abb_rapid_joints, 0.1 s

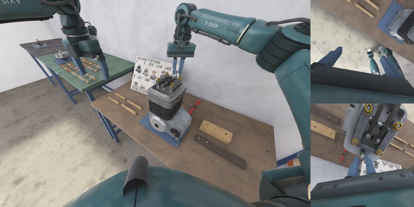R joints 108 25 -96 62 -76 99 -136, 571 -176 353, -1 1 -100, 11 99 1, 18. L joints 125 29 -115 76 -60 91 13, 525 183 386, 0 0 -100, -46 -89 0, 110. Torso joints 348. Base. Head -7 43. Camera 112 -10 582, 73 -9 -68, -13 -99 0
T_ROB_R: MoveAbsJ [107.8,25.0,-95.9,62.3,-75.9,99.0,-135.8], vmax, fine, tool0;
T_ROB_R: g_MoveTo 17.6;
T_ROB_L: MoveAbsJ [124.7,29.1,-115.1,75.8,-59.7,91.4,13.1], vmax, fine, tool0;
T_ROB_L: g_MoveTo 110.0;
Set_torso [348.3];
Set_base [0.0,0.0,0.0];
Set_head [-7.3,42.9];

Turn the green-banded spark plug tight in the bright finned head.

T_ROB_R: MoveAbsJ [108.0,24.7,-96.2,61.9,-75.7,99.3,-158.0], vmax, fine, tool0;
T_ROB_R: g_MoveTo 6.6;
T_ROB_L: MoveAbsJ [124.8,29.1,-115.0,75.7,-59.6,91.5,13.0], vmax, fine, tool0;
Set_torso [347.0];
Set_base [0.1,0.1,0.0];
Set_head [-7.1,42.9];
